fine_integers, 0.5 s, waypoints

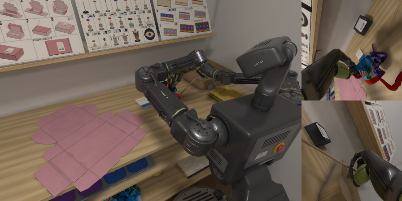R 639 -246 889, 76 -18 -63, 63 46 63, 0, tips 20 36 107, 21 52 108, 7 45 63, -10 42 56, -22 42 51. L 485 65 945, -4 42 -91, -100 -10 0, 0, tips 14 -38 124, 23 -49 125, 6 -50 125, -10 -43 56, -22 -42 51. Base. Camera -291 546 1466, 75 -34 -57, -40 -91 2
63909,-24624,88905,12594,18940,3757,0,1968,3635,10670,2130,5182,10782,653,4465,6267,-995,4245,5604,-2190,4150,5085,48480,6489,94505,-20829,18889,4566,0,1403,-3752,12446,2349,-4868,12522,649,-5048,12490,-1001,-4279,5562,-2156,-4177,5084,0,0,0

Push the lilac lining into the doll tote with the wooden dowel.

63910,-24647,88908,12603,18913,3757,2,2164,4482,10245,2077,4429,10265,655,4469,6262,-1007,4268,5598,-2154,4151,5075,48489,6488,94484,-20829,18894,4558,0,2128,-8134,9804,1668,-2789,11330,430,-3071,11148,-1003,-4261,5575,-2090,-4154,5115,4,0,-1
